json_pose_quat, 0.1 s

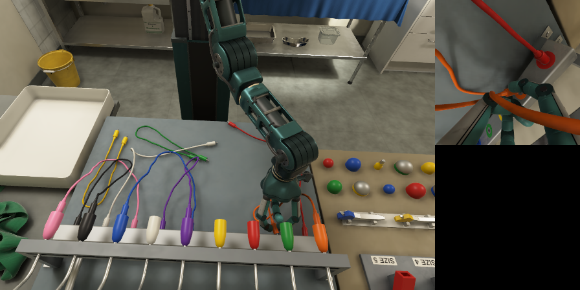R 550 225 903, 54 0 -84, 84 0 54, 22, tips 0 30 106, 9 5 147, -14 8 150. Base. Camera 781 67 1526, -61 0 -79, -3 100 3
{"arm": {"position": [0.550, 0.225, 0.903], "rotation": [0.200, 0.679, 0.678, 0.198], "gripper": 0.022, "thumb": [0.000, 0.030, 0.106], "index": [0.009, 0.005, 0.147], "middle": [-0.014, 0.008, 0.150]}, "base": [0.000, 0.000, 0.000]}

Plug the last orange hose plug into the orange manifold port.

{"arm": {"position": [0.556, 0.227, 0.904], "rotation": [0.203, 0.678, 0.676, 0.205], "gripper": 0.007, "index": [-0.009, -0.005, 0.134], "middle": [0.005, -0.002, 0.140]}}
